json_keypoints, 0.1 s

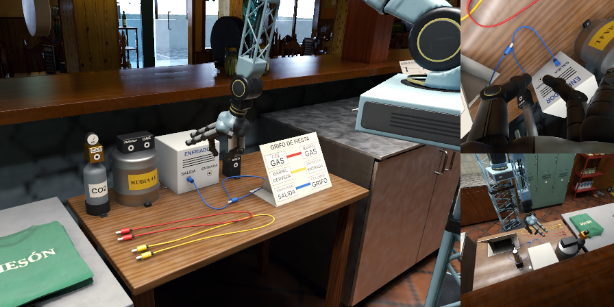R 714 -65 200, 35 -3 -94, 85 43 30, 21, tips 0 -23 176, 30 125 157, 0 21 178, -30 124 158. Base. Camera -38 1040 716, 51 -78 -36, -83 -55 3
{"arm": {"points": [671.8, -61.5, 312.8, 696.5, -73.8, 194.2, 731.1, -56.4, 206.6], "thumb": [0.0, -23.0, 176.0], "index": [30.3, 124.8, 156.9], "middle": [0.0, 20.9, 178.0], "ring": [-30.3, 124.1, 157.6]}, "base": [0.0, 0.0, 0.000]}

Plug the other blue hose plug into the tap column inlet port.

{"arm": {"points": [640.0, -72.1, 307.6, 652.7, -84.0, 187.2, 690.7, -72.6, 197.0], "thumb": [0.0, -22.6, 175.6], "index": [30.3, 124.7, 157.1], "middle": [0.0, 20.7, 177.8], "ring": [-30.3, 125.1, 157.5]}, "base": [0.1, 0.0, 0.000]}
